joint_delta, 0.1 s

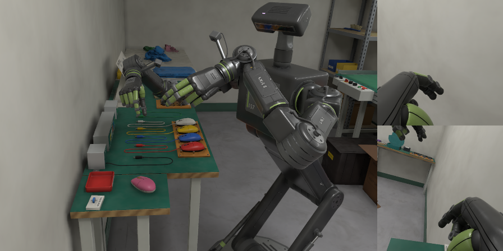R joints 52 46 -22 97 99 -78 -9, 495 -176 261, -6 48 -88, 63 70 34, 34, tips 15 13 125, 15 80 126, 6 44 74, -10 40 66, -21 39 60. L joints 85 34 -51 126 41 -104 116, 497 80 388, 52 -54 -67, -80 -58 -15, 75, tips 15 -2 125, 24 -92 126, 6 -92 125, -10 -40 66, -21 -39 60. Torso joints 389. Camera 913 862 668, -47 -80 -38, -87 50 3

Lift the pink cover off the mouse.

R462497489486478507400499t499500500i500500500m500500499r500500500l500500500 L479454460472487521477501t500500500i500501500m500500500r500500500l501501500
